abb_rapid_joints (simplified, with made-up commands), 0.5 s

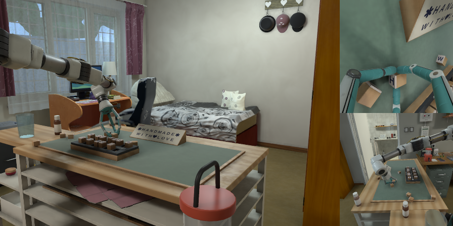R joints 71 41 -77 27 -124 106 -15, 494 -592 28, -55 -30 -78, -83 11 55, 19, tips 0 -6 200, 6 3 199, -30 18 202. Torso joints 523. Base. Camera -1010 -601 398, 97 -18 -17, -19 -98 0
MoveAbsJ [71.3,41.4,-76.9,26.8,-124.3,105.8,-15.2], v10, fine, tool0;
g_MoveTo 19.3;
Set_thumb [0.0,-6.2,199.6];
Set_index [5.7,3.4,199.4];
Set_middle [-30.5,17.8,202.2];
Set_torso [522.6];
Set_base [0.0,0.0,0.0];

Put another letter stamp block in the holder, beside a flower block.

MoveAbsJ [72.0,45.0,-76.6,33.3,-123.1,108.1,-13.0], v60, fine, tool0;
g_MoveTo 4.2;
Set_thumb [0.0,-4.4,199.0];
Set_index [3.2,2.2,198.7];
Set_middle [-27.1,15.1,202.0];
Set_base [-0.1,0.2,0.0];
